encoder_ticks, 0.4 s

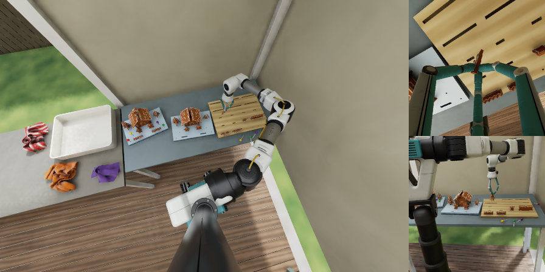R joints 78 63 -95 74 -91 73 -9, 548 -441 129, 0 0 -100, -94 -34 0, 2, tips 0 -9 199, 6 5 197, -3 5 197. Torso joints 525. Base. Camera 27 -35 1186, 33 -14 -93, -40 -92 0
2934,2765,961,2885,1009,2874,1950,2,0,-9,199,6,5,197,-3,5,197,525,0,0,2048

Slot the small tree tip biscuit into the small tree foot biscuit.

2988,2671,953,2923,1003,2924,1634,15,0,12,190,-8,-12,188,8,-13,189,526,0,0,2048
